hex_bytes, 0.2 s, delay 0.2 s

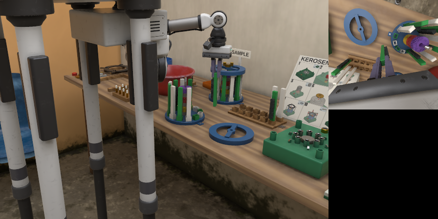R 217 340 1309, 1 100 0, -92 1 40, 11. Base. Camera 558, 0 35 93, 100 0 0

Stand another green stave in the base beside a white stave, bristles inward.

8B28F48CF7FE7FCA2FFFF800800800
